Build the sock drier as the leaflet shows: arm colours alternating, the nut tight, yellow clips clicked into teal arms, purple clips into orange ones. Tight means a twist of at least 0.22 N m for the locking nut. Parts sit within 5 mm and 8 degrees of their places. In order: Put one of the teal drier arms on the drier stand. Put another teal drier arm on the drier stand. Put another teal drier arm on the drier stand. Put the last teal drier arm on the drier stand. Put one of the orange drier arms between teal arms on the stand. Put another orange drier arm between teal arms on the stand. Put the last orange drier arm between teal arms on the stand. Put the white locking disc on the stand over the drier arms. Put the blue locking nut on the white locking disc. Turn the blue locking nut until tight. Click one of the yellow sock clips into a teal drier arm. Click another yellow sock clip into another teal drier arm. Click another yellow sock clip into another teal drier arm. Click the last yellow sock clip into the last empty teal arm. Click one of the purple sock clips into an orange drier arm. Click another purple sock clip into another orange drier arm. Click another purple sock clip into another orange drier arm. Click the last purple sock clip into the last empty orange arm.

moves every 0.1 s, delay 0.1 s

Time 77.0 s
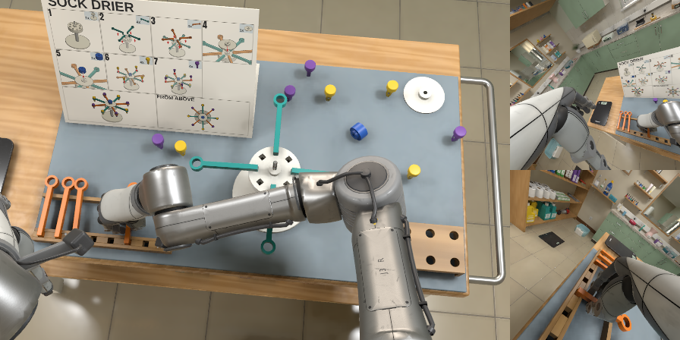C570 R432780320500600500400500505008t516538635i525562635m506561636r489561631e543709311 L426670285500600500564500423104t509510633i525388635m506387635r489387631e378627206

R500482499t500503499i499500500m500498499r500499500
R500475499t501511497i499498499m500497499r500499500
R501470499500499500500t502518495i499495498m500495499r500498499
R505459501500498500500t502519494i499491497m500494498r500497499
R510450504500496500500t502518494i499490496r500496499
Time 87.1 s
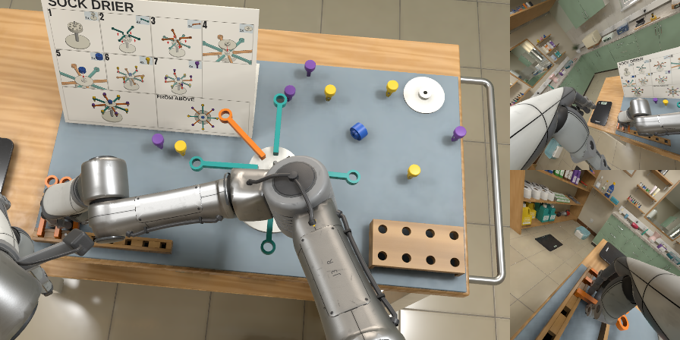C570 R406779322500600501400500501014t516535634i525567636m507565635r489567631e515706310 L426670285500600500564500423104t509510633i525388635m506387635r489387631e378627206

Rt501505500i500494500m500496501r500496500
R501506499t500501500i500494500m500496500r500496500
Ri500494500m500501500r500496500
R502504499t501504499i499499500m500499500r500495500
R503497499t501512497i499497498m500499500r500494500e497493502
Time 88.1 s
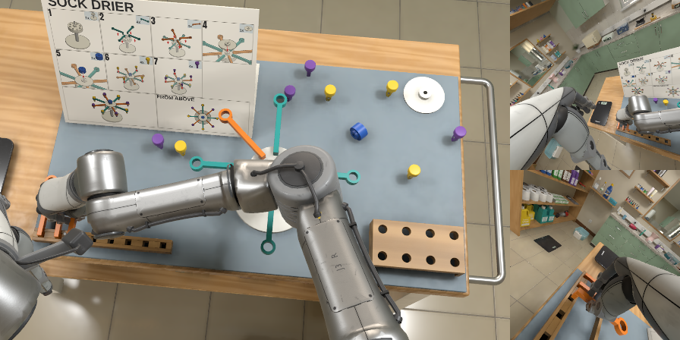C570 R407769323499600501400499503005t517540634i525561636m507561636r489559632e517701312 L425670285500600500564500423104t509510633i525388635m506387635r489387631e378627206

R544463509499508499500t501517494
R553466512500510499500t501517494r500498499
R557469513500511499500t501517494
R559471513499512500500t501517494e554477502
R559473513499512500500t501517494
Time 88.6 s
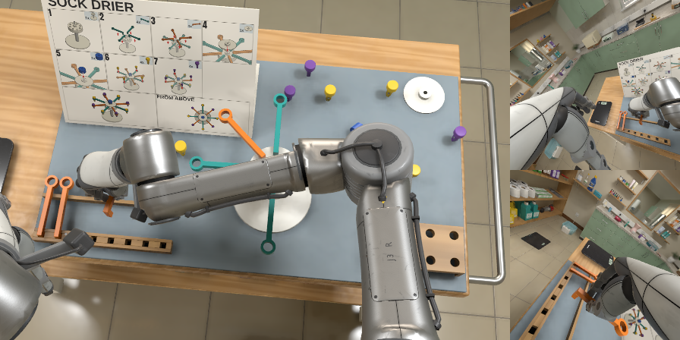C570 R432751329499600501402499520005t517539634i524561636m507560635r489559631e542692317 L426670285500600500564500423104t509510633i525388635m506387635r489387631e378627206

R560475513499512499500t501517494
R560475513499512499500t501517494
R561476513500512499500t501517494
R561477513500512499500t501517494
R561478514499512499500t501517494
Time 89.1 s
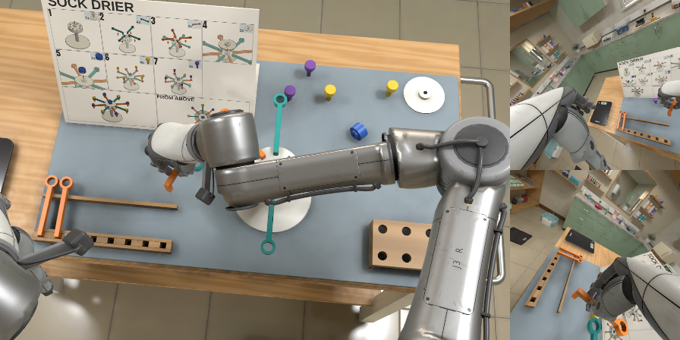C570 R464738337499600501409499541005t517539634i524561636m507560635r489559631e573678313 L426670285500600500564500423104t509510633i525388635m506387635r489387631e378627206

R562479514499512499500t501517494
R562481514500512499500t501517494
R562484513500512499500t501517494
R563489513500512499500t501517494
R561497514500512500500t500517494
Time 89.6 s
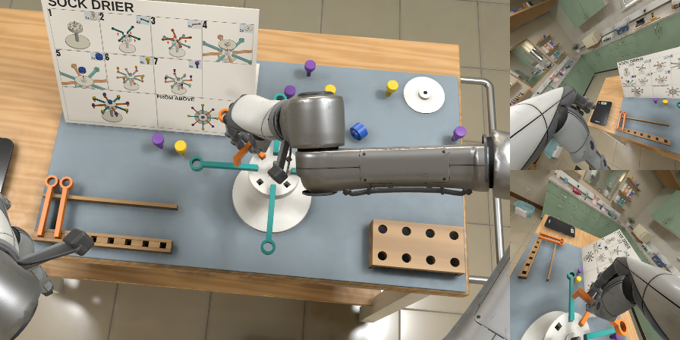C570 R497729345500600501420499560005t517539634i524561636m507560635r489559631e596657299 L426670285500600500564500423104t509510633i525388635m506387635r489387631e378627206

R556507513500511500500t500517494
R540520509500508499500t500517494
R523529504500505499500t500517494
R509527501t500517494
R503520499t500517494
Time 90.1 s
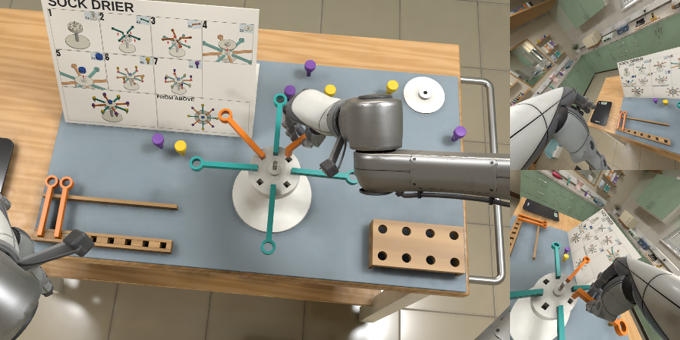C570 R519737350500600500430500571005t517539634i524561636m507560635r489559631e605647289 L426669285500600500564500423104t509510633i525388635m506387635r489387631e378627206

R500510498t500517494
R500503497t500517494
Rt500517494
Rt500517494
Rt500517494
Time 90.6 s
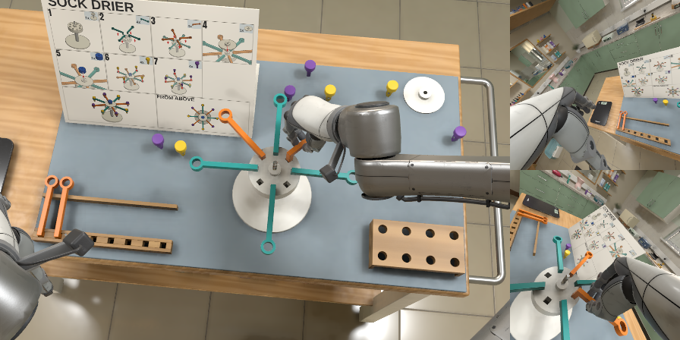C570 R519741350500600501430500571005t517539634i524561636m507560635r489559631e605650290 L426669285500600500564500423104t509510633i525388635m506387635r489387631e378627206

Rt500517494
Rt500517494
Rt499516494
Rt499516494
Rt499516494
Rt499517495
R500498498t499517495
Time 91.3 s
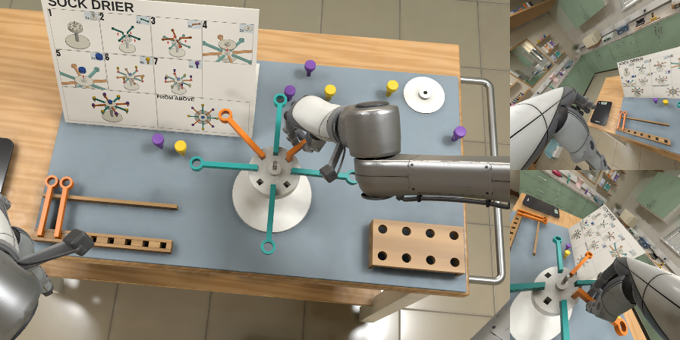C570 R519741350500600501430500571005t517539634i524561636m507560635r489558631e605650290 L426670285500600500564500423104t509510633i525388635m506387635r489387631e378627206

R500496497502501499500t499517495
R499493496505501498500t499517494
Rt499517494
Rt499517494
R500499498t499517494
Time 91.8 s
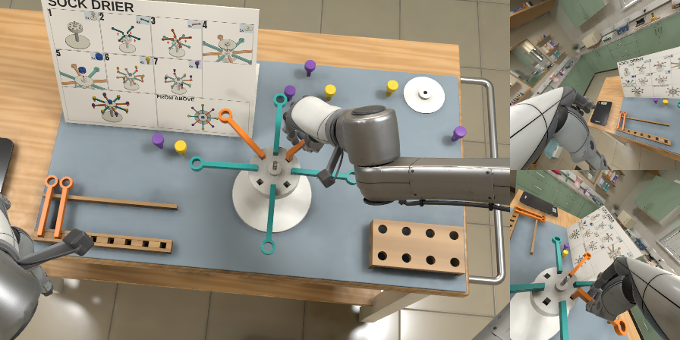C570 R519740350502600505431498572005t517539635i524561636m507560636r489558631e605650289 L426670285500600500564500423104t509510633i525388635m506387635r489387631e378627206

Rt499517494
Rt499517494
R500499498501501500500t499517494
R500500497t499517494
R500501497t499517494
R500502498t499516494
